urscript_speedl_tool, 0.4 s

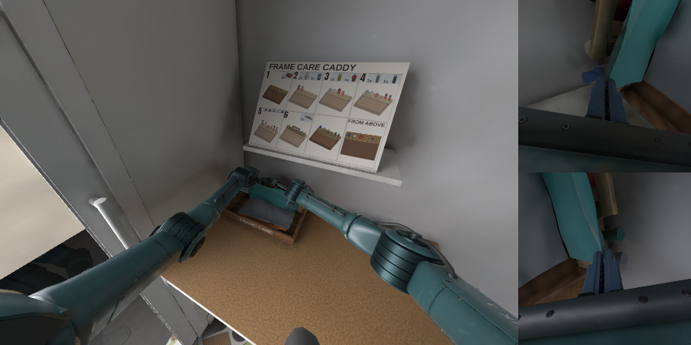R 158 496 582, 19 66 73, 30 -75 59, 3. L -26 494 676, 18 65 74, -31 75 -59, 2. Base. Head 12 33. Camera 628, 0 54 84, 100 0 0

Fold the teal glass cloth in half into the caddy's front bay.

speedl(in_tool([0.005, -0.058, -0.026, 0.12, 0.01, 0.02]), a=5) # right
rq_move(244) # right
speedl(in_tool([-0.005, 0.057, -0.023, -0.11, 0.01, 0.01]), a=5) # left
rq_move(249) # left
set_base([0.000, 0.000, 0.000])
set_head([0.00, 0.00])
